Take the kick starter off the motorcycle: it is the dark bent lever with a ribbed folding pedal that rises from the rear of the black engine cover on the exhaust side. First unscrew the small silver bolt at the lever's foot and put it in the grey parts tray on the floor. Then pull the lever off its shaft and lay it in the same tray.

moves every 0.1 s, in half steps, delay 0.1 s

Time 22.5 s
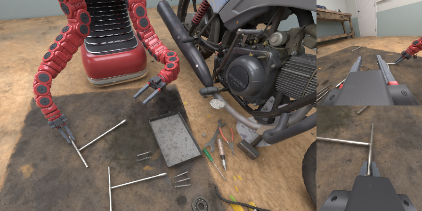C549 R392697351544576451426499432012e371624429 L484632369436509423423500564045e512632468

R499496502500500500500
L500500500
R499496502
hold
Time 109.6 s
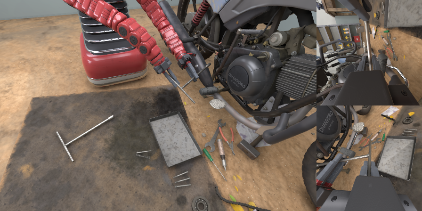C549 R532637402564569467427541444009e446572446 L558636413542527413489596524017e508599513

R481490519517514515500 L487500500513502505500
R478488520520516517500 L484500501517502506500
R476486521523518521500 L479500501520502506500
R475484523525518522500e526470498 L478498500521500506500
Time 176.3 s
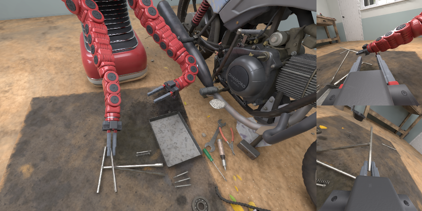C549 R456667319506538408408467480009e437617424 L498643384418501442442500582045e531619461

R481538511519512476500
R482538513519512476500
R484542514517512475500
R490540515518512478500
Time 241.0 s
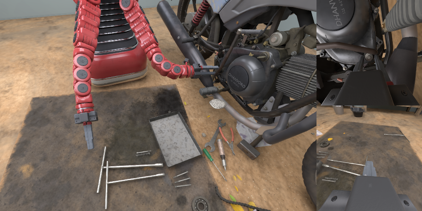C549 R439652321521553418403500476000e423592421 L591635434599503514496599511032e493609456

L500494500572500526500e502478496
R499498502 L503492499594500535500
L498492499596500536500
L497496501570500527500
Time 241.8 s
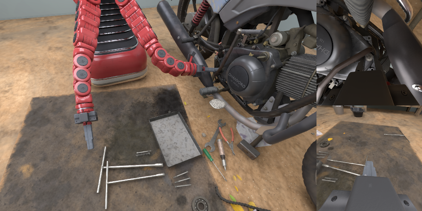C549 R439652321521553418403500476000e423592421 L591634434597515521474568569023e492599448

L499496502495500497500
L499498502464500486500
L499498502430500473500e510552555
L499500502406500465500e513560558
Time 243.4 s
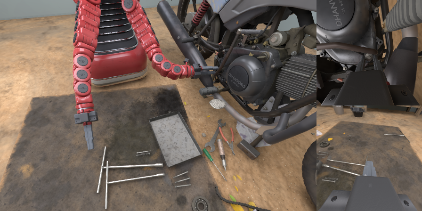C549 R439652320521553418403500475000e423591420 L591635434599502515497599510023e495611458

L499498502500500500510
L499498502500500500509
hold
R499498502
L500496500505500503500
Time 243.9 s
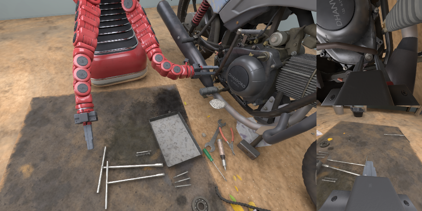C549 R439652320521553418403500476000e423592420 L591635434599502515497599510032e495612458

L500496500537500515500e495478488
L500494500571500528500e490460475
L501490498594500535500
L500494500596500536500
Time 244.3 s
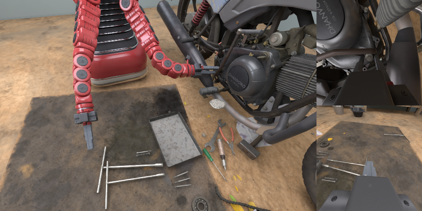C549 R439652320521553418403500475000e423592421 L592634434598508516487592537032e494608457

L497496501570500527500
R500496500 L498498499535500516468
hold
hold
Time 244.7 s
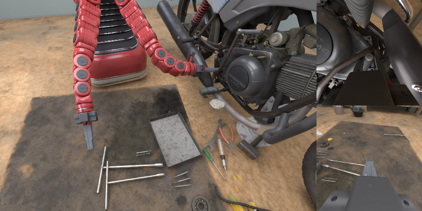C549 R439652320521553418403500476000e423592421 L591634434597516521474568569032e492599448

R501498503 L500496500498500499500
hold
hold
L499498502495500497500
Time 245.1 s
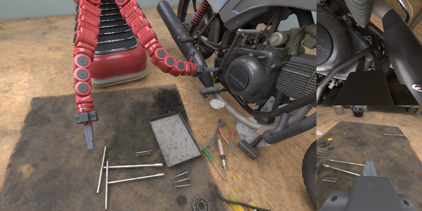C549 R439652321521553418403500475000e423592421 L591634434597516521474568569023e492598447

L499498502466500487500
L499498502430500473500e508552554
L499500502406500465500e511560553
L499500502400500462500e513556540
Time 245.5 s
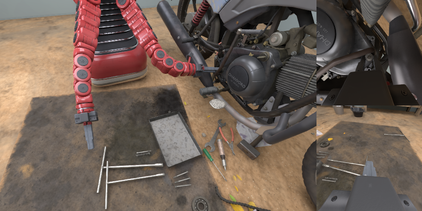C549 R439652321521553418403500475000e423592421 L591634434598511517482586548023e492602452

L497500501428500474500
L496500500462500487500
L494498499e495500497
L490498497e492498494
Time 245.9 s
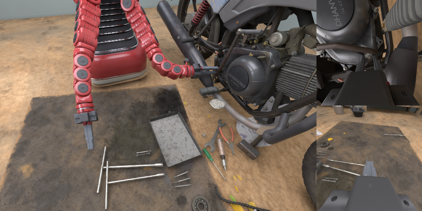C549 R439652321521553418403500476000e423591421 L591635434599502515497599510023e494610457

hold
hold
L490498497
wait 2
L496498500
L500498500500500500510
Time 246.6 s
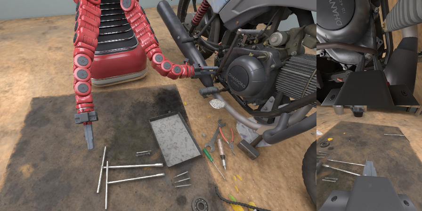C549 R439652321521553418403500475000e423592421 L591635434599502515497599510023e494610457

L500498500502500501509
hold
hold
R500498500 L501498503505500503500
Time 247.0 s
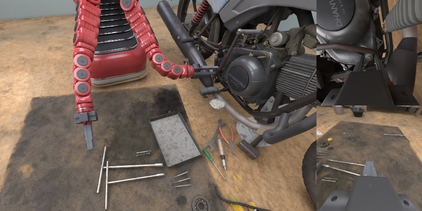C549 R439652321521553418403500476000e423592421 L591635434599502515496599510032e494610456

L501496503536500514500e497484496
L500494500572500526500e497472492
R499496502 L499492497594500535500
L498494499596500536500
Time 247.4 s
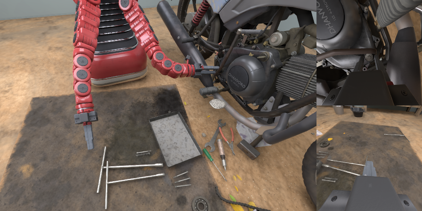C549 R439652320521553418403500475000e423592420 L592634434598508516487592537032e494608456

L497496501570500527500
R500498500 L496498498535502516468
L500496500509500505500
hold
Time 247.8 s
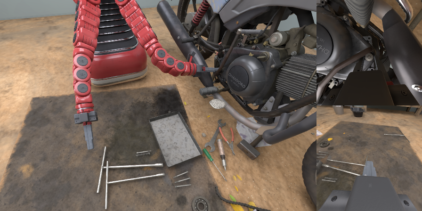C549 R439652320521553418403500476000e423592421 L591634433597515520475568569028e492598447

hold
L500498500495500497500
L501498503466500487500
L501498503430500473500
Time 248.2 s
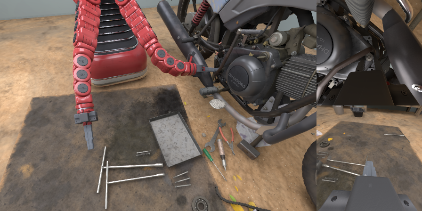C549 R439652320521553418403500475000e423592420 L591634434597515520475570567023e492598447

L501500503407500466500e513562558
R499496502 L499500502404500464500
L499500502426500473500
R499498502 L497498501
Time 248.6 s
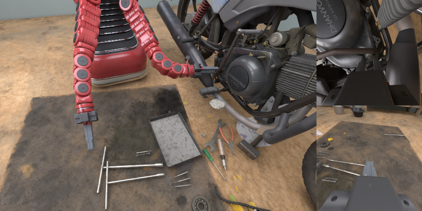C549 R439652321521553418403500475000e423592421 L591635434599504515493598521022e494608457

L496498500486500497500
L492498498
L490498497
hold
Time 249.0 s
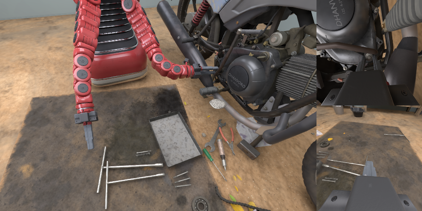C549 R439652321521553418403500475000e423592421 L591635434599502514497599510022e495612459

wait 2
L496498500
L499498502500500500510
L501498503
hold
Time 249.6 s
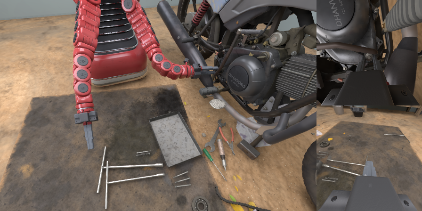C549 R439652321521553418403500476000e423592421 L591635434599502514497599510022e495612459

hold
R500498500 L500496500505500503500
L500496500534500513500e493476483
L500494500568500526500e489458469
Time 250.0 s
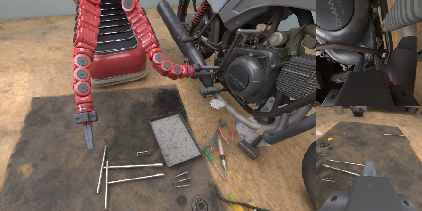C549 R439652320521553418403500476000e423592421 L591635434599503514495599513032e495612459

R499496502 L500490500593498534500
L498494499598500537500
L498496499571500528500
L496498498537500516468
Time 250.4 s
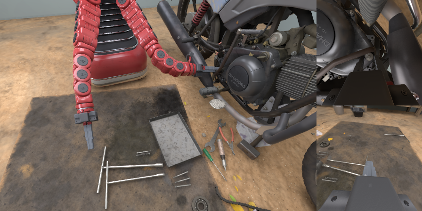C549 R439652321521553418403500475000e423592421 L592634434597513519477575562032e492602451

R500498500 L500496500
hold
L502498501498500499500
L501496503495500497500
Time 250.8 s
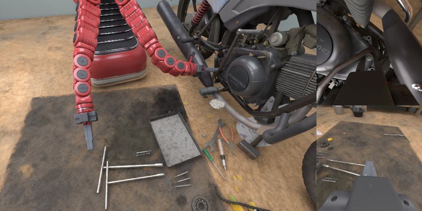C549 R439652320521553418403500476000e423592420 L591634433596516521474568569022e492598447

L501498503466500487500
L501498503430500473500e508552551
R499496502 L501500503404500464500e510560555
L501500503400500462500e514558543
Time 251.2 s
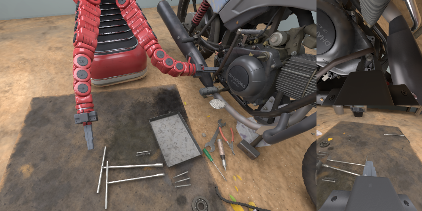C549 R439652320521553418403500475000e423592421 L591634434598509517485590541022e493605453

L499500502426500473500e511540523
L497498501
R500498500 L494498499
L492498498
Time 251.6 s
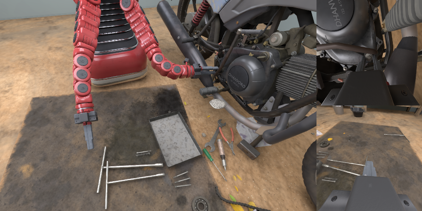C549 R439652320521553418403500476000e423592421 L591635434599502515496599511022e494610456

L490498497498500499500
R499496502
hold
L491498500
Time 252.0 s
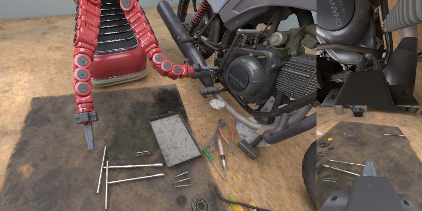C549 R439652321521553418403500475000e423591421 L591635434599502515496599510022e494610456

R499498502
hold
hold
L496498500
L499498502500500500510
